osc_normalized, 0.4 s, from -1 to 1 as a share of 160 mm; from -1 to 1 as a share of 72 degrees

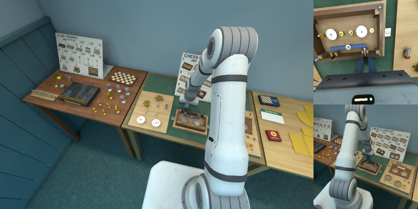R 548 88 38, 0 0 -100, 7 100 0, 13. Base. Camera -3 166 764, 60 13 -79, 21 -98 0

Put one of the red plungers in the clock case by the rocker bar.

[0.000, 0.000, -0.006, 0.000, 0.000, 0.000, 0.50, 0.000, 0.000, 0.000]
